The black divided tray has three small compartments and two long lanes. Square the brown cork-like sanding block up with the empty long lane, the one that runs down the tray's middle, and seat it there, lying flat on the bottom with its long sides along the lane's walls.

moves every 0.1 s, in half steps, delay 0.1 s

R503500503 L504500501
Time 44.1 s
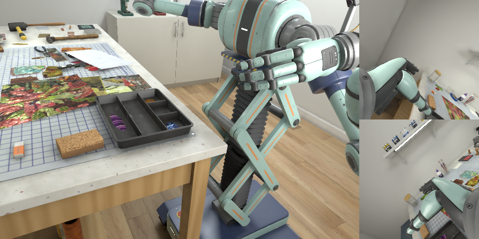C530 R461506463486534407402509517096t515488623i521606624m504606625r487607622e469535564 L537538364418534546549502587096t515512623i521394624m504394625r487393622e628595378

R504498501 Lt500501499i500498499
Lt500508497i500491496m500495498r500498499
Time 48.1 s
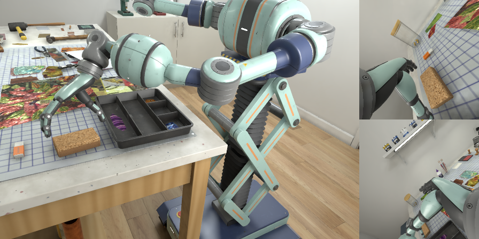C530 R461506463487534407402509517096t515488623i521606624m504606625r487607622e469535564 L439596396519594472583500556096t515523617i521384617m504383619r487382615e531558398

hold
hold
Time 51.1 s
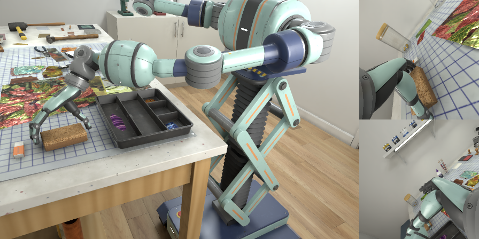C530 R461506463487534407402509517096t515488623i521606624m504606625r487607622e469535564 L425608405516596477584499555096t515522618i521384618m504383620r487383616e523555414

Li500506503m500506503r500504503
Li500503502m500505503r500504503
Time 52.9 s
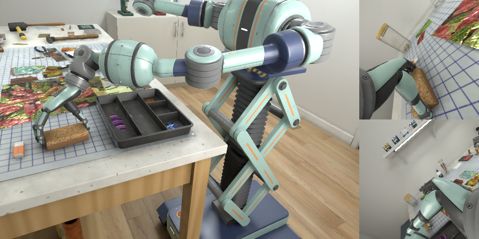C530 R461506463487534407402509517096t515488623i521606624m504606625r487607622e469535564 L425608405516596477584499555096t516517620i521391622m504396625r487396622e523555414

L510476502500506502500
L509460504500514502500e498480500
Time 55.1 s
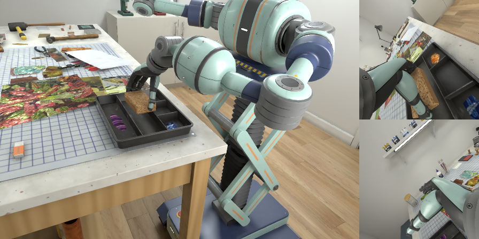C530 R461506463487534407402509517096t515488623i521606624m504606625r487607622e469535564 L476595439475596486547499412096t515518620i521392622m504396625r488396622e560556369

hold
L503498503
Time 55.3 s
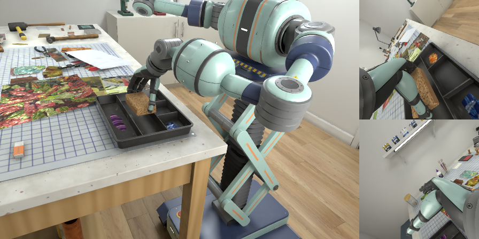C530 R461506463487534407402509517096t515488623i521606624m504606625r487607622e469535564 L477596438476596487545499411096t515518620i521392622m504396625r488396622e560557369

hold
L502502502500502500500
L500508502500506500500
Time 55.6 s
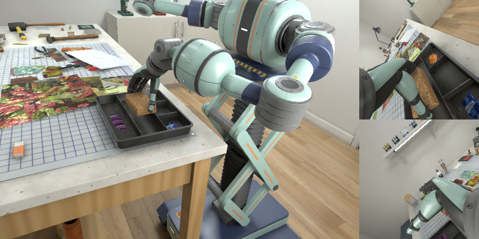C530 R461506463487534407402509517096t515488623i521606624m504606625r487607622e469535564 L477596439476596487545499411096t515518620i521392622m504396625r488396622e560557369

L500520502500506500500
L500534502500504500500
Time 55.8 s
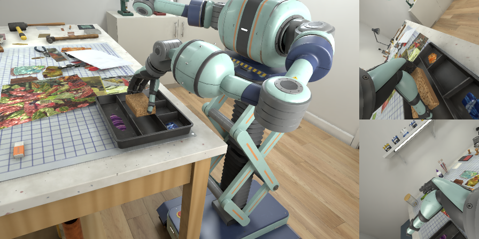C530 R461506463487534407402509517096t515488623i521606624m504606625r487607622e469535564 L476597439475596487543499410096t515518620i521392622m504396625r488396622e560558370

L502540502
L504536501
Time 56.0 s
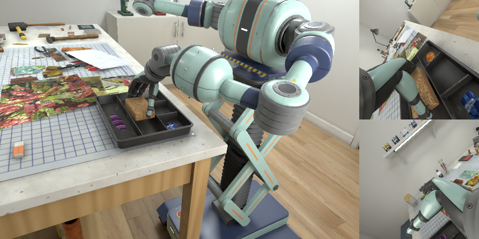C530 R461506463487534407402509517096t515488623i521606624m504606625r487607622e469535564 L476601439475596488542499409096t515518620i521392622m504396625r488396622e560560370

L504528501
L502520500
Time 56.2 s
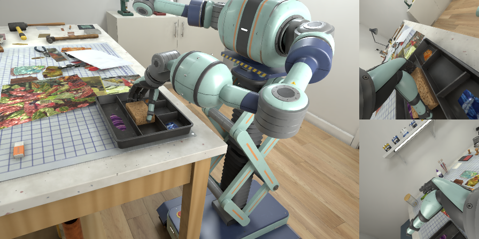C530 R461506463487534407402509517096t515488623i521606624m504606625r487607622e469535564 L476605439475596488542499409096t515518620i521392622m504396625r488396622e560562370

L502510502
hold
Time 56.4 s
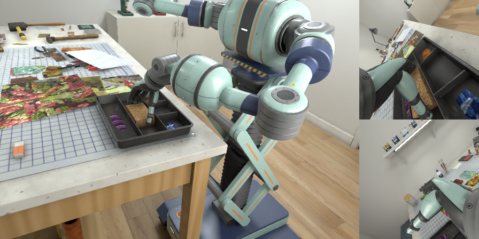C530 R461506463487534407402509517096t515488623i521606624m504606625r487607622e469535564 L476606439475596488542500409096t515518619i521392622m504396625r488396622e561563370

L504504501
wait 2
L504506501t499498500i500501500m500504500r500501500
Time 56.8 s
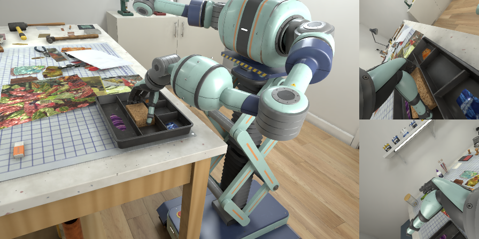C530 R461506463487534407402509517096t515488623i521606624m504606625r487607622e469535564 L476606439475596488542500409096t515518619i521392622m504396625r488396622e561563370

Lt500499500i500500501m500500501r500500501
Lt500501500i500499500m500499500r500499500
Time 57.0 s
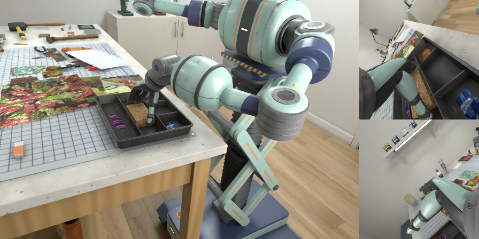C530 R461506463487534407402509517096t515488623i521606624m504606625r487607622e469535564 L476607439475596488542500409096t515518619i521392622m504396625r488396622e561563370

L502502500t500501500i500499499
L502500500i500500499m500499500r500499500
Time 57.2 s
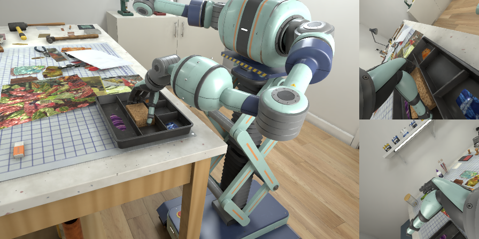C530 R461506463487534407402509517096t515488623i521606624m504606625r487607622e469535564 L476607439475596488542500409096t515520619i521390621m504395625r488395622e561563370

L502494500t499501500i500499499m500499500r500498499
L504478501t501504498i500495497m500495498r500495497
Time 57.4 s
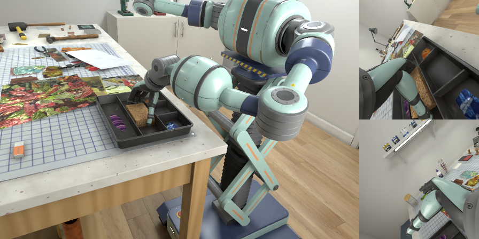C530 R461506463487534407402509517096t515488623i521606624m504606625r487607622e469535564 L476607439475596488542499409096t515520619i521390621m504394625r487394622e561563370

L506460501t501507495i500492495m500490494r500490494
L513436495t499506496i500493496m500488492r500490494
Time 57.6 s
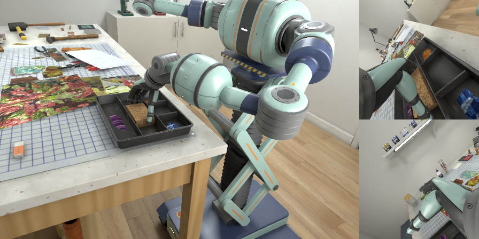C530 R461506463487534407402509517096t515488623i521606624m504606625r487607622e469535564 L476604438475596488542499409096t515523618i521387619m504391624r487392620e561563370

L523420487t499502498r500491495
L538416475t500499501i500499500e521456480
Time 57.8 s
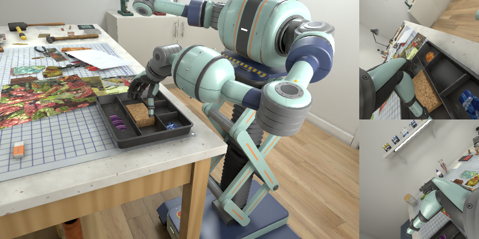C530 R461506463487534407402509517096t515488623i521606624m504606625r487607622e469535564 L477597438475596488542499409096t515527615i521382616m504383619r487384616e561560369

L550426466r500497498e534464477
L561440456e549474474
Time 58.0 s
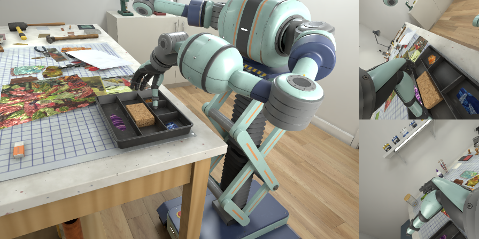C530 R461506463487534407402509517096t515488623i521606624m504606625r487607622e469535564 L481589434475596487542499409096t515526615i521381616m504381617r487381614e564555367

L565454453
L560468458
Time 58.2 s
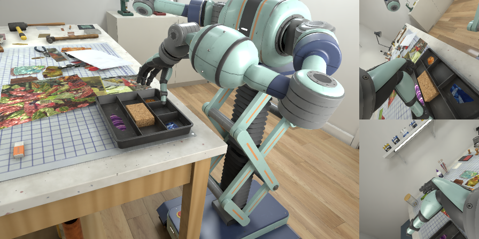C530 R461506463487534407402509517096t515488623i521606624m504606625r487607622e469535565 L488583429475596487542499409096t515525616i521382616m504381617r487380614e570551364

L548480467
L529490482
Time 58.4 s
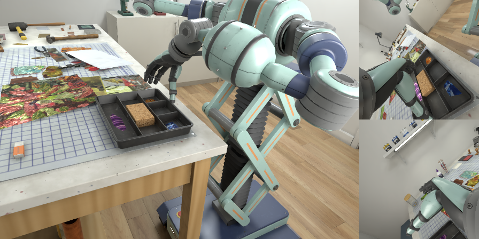C530 R461506463487534407402509517096t515488623i521606624m504606625r487607622e469535565 L494580425475596487542499409096t515525616i521382616m504381617r487380613e577550361

hold
hold
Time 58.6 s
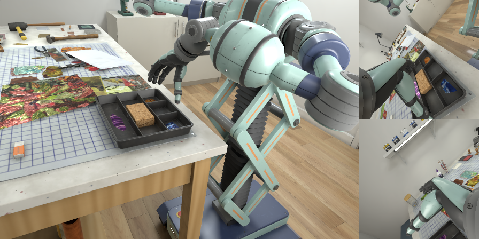C530 R462506463487534407402509517096t515488623i521606624m504606625r487607622e469535565 L496580423475596488542499409096t515525616i521382616m504381617r487380613e581549359

hold
hold
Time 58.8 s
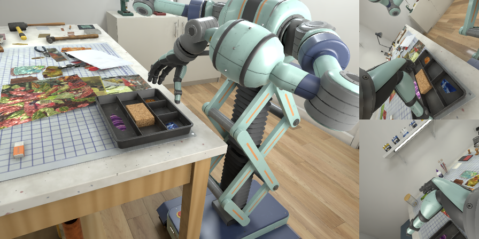C530 R461506463487534407402509517096t515488623i521606624m504606625r487607622e469535565 L496580423475596488542499409096t515525616i521382616m504381617r487380613e581549359

hold
hold
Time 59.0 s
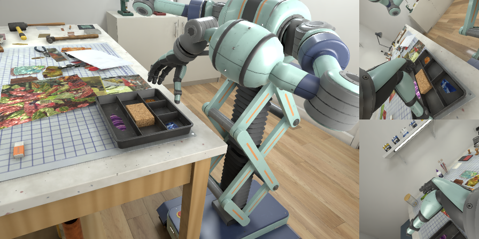C530 R461506463487534407402509517096t515488623i521606624m504606625r487607622e469535565 L496580423475596487542499409096t515525616i521382616m504381617r487380613e581549359

hold
hold
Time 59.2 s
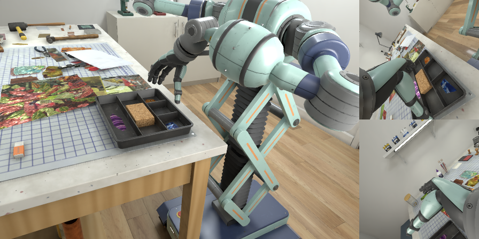C530 R461506463487534407402509517096t515488623i521606624m504606625r487607622e469535565 L496580423475596487542499409096t515525616i521382616m504381617r487380613e581549359

hold
hold
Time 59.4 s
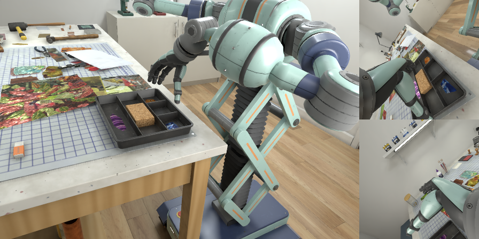C530 R461506463487534407402509517096t515488623i521606624m504606625r487607622e469535565 L495580423475596487542499409096t515525616i521382616m504381617r487380613e581549359

hold
